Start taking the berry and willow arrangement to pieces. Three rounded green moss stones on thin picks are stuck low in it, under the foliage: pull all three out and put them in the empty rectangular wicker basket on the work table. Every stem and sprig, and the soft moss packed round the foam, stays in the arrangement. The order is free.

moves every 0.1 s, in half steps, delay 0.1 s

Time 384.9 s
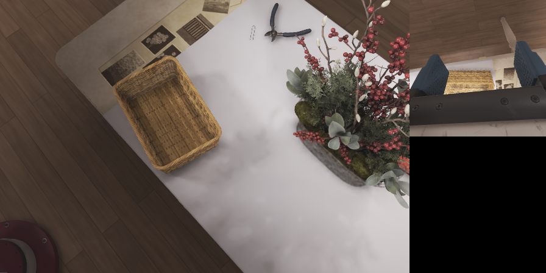C570 R326686305500600500434500575094e197596225

hold
R517510521502506494500
R545526551505516487500
R564538572509522482500
R569538578510524478500
R571538578510526478500
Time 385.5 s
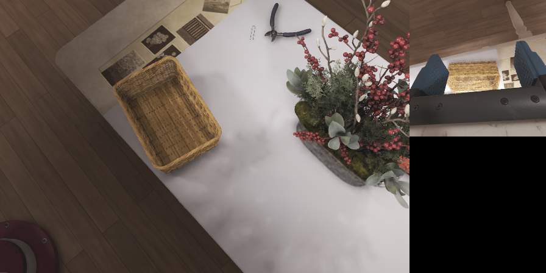C570 R337693318512599504445503583094e208596232

R571536578510526478500
R571538578510524478500
R571536578510524476500
R569536578510524476500
R569536578510524478500
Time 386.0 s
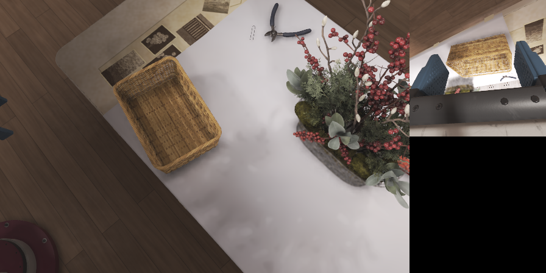C570 R358703340534594507468505595094e224600245

R571538578510524478500
R571536576510526476500
R566534573510524478500
R557530566509520482500
R547522551508514486500
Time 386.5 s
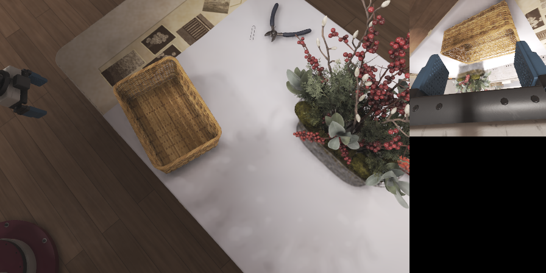C570 R373712357550587505487502599094e239606261

R532516535505510489500
R518510519
hold
hold
hold
R504500501501502498460
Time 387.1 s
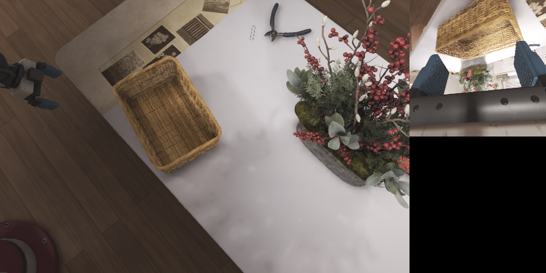C570 R378714362554584504492500600094e243609265

R515506504501514496460
R529516508500528494460
R537522508500536492500
R537522508500536492460
R537520508500536492469
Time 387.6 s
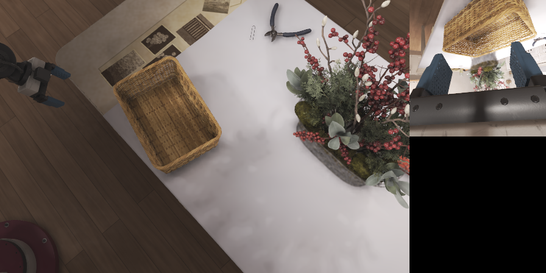C570 R384717363558581493512499599069e250613272

R537522508500536492500
R535520507500536492500
R535520507500536492500
R535518507498536491500
R535520507498536491500
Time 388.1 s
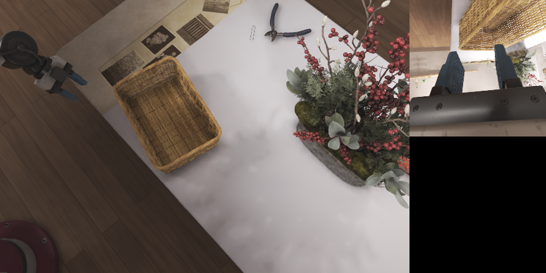C570 R394723365558577472546497588045e260621282

R535522509500534492500
R535522509500534492500
R535520509500536492500
R535520509500536492500
R535520507500536492500
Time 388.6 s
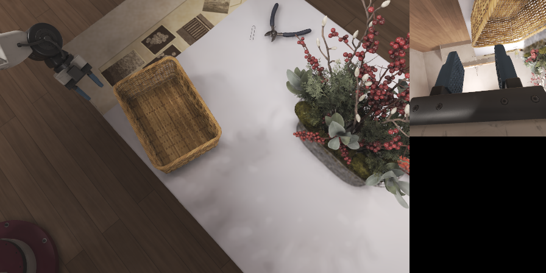C570 R402728367552573456570494571045e272631293

R533522507500534492500
R531528506500528494500
R530536506499522496500
R528548503499514498500
R525552500501508498500
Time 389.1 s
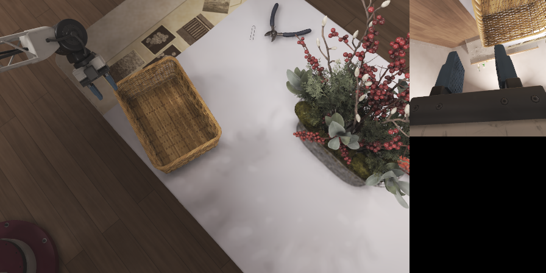C570 R412737369542570443586489550045e283642301

R516534500501502498500
hold
hold
hold
hold
R500518500
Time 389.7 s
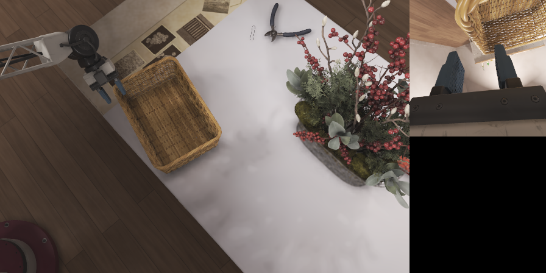C570 R414741369542570443586489550045e285644302

R500538500
R500546500
R500536500
R500530500
R500526500
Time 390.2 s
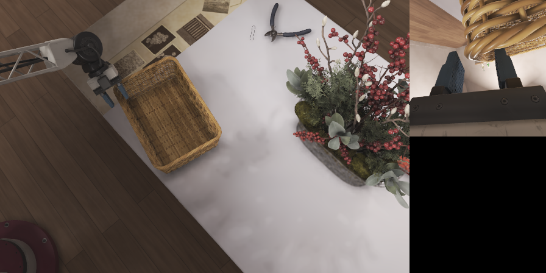C570 R414750369542570443586489550045e287648304

R500516500
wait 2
R500500500500500500460
R500500500500500500460
R500500500500500500460
hold
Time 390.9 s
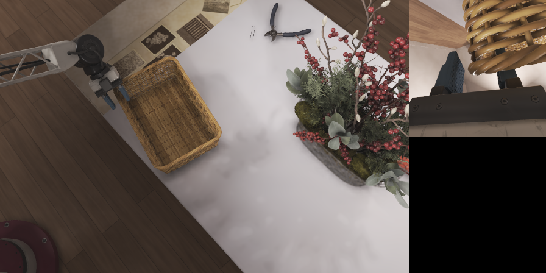C570 R414752369542570443586489550041e287648304

R500500500500500500466
hold
hold
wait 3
R521498514503486497500
R544498528506474493500
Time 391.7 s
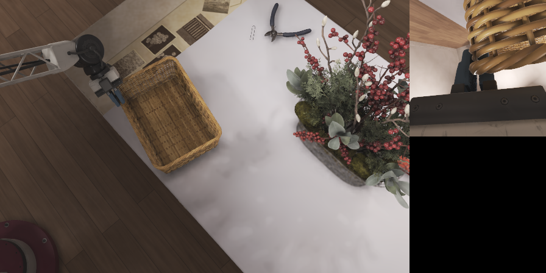C570 R415752370544570444584488552008e287649304

R555498533509468490500
R557498533510466486500
R560498532514468485500
R560500532516470486500
R560500530516468486500
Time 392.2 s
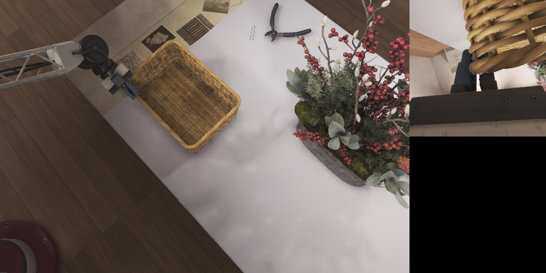C570 R430753378564569465565477573008e291651304

R560502530516468488500
R562502531520470489500
R560502532520470489500
R560504532519470490500
R562504531519470490500
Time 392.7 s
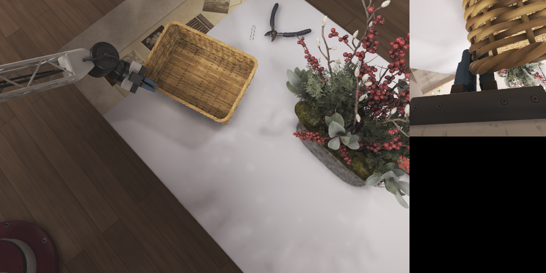C570 R446754386575565494539462584008e296655302

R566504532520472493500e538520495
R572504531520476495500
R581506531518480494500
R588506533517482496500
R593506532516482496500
